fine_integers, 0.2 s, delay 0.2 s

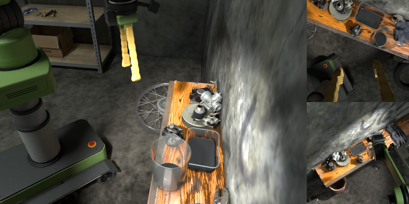R 275 -551 345, 3 -3 -100, -22 -97 3, 70. Camera -10 -1048 691, 46 62 -63, 81 -59 0
27541,-55088,34526,30922,-3492,552,7000

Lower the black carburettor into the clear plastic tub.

30864,-55954,32259,29712,-7701,1390,7000
